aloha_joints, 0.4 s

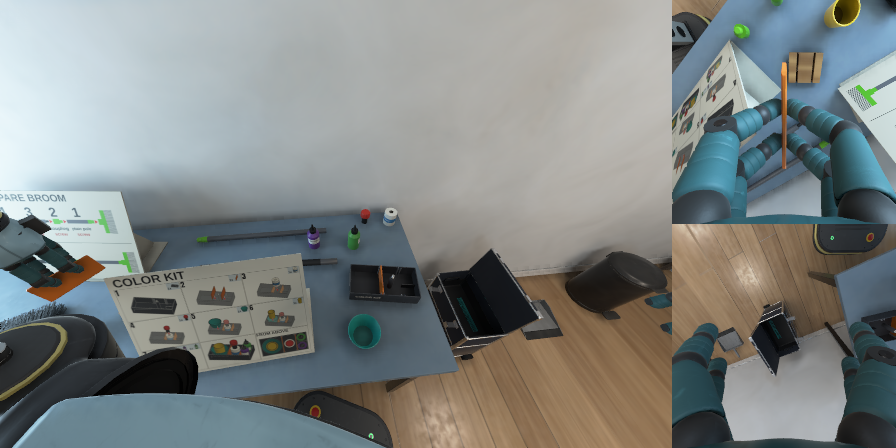R joints 18 107 -5 110 -70 97 108, 369 -432 1195, 0 0 -100, 0 100 0, 112, tips 19 -66 131, 19 66 131, -19 66 131, -19 -66 131. L joints 70 134 -78 107 -78 83 46, 174 613 1101, 1 0 -100, 31 95 0, 0, tips 19 7 131, 19 -7 131, -19 -7 130, -19 8 131. Torso joints 801. Base. Head 18 48. Camera 126 25 1499, 64 21 -74, 31 -95 0
[1.229, 2.332, -1.370, 1.864, -1.361, 1.450, 0.800, 0.00, 0.019, 0.007, 0.131, 0.019, -0.007, 0.131, -0.019, -0.007, 0.130, -0.019, 0.008, 0.131, 0.307, 1.866, -0.086, 1.918, -1.224, 1.687, 1.880, 1.00, 0.019, -0.066, 0.131, 0.019, 0.066, 0.131, -0.019, 0.066, 0.131, -0.019, -0.066, 0.131, 0.801, 0.000, 0.000, 0.000, 0.312, 0.839]

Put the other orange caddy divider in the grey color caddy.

[1.227, 2.326, -1.368, 1.861, -1.361, 1.451, 0.803, 0.00, 0.019, -0.003, 0.126, 0.019, 0.008, 0.123, -0.019, 0.007, 0.123, -0.019, -0.006, 0.124, 0.287, 1.865, -0.069, 1.913, -1.225, 1.686, 1.880, 1.00, 0.019, -0.066, 0.131, 0.019, 0.066, 0.131, -0.019, 0.066, 0.131, -0.019, -0.066, 0.131, 0.801, 0.022, 0.007, -0.093, 0.311, 0.839]
